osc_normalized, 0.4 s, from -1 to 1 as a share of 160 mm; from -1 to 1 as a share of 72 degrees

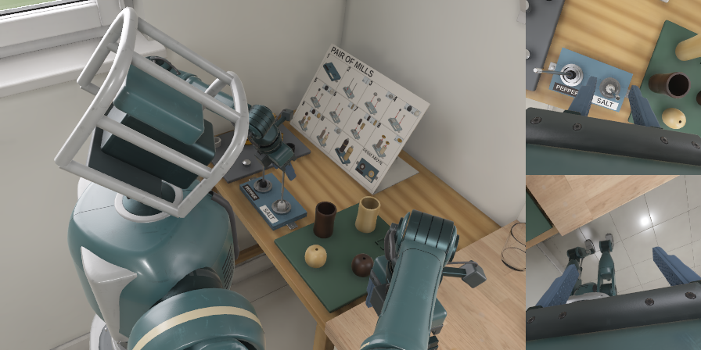R 333 -250 325, 0 0 -100, 0 -100 0, 110. L 387 335 154, 40 15 -90, 34 -94 0, 48. Base. Camera 15 -558 977, 25 71 -66, 95 -32 2

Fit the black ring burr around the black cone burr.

[0.000, 0.000, 0.000, 0.000, 0.000, 0.000, -1.00, 0.132, 0.276, 0.079, -0.001, -0.001, 0.008, 0.12, 0.000, 0.000, 0.000]
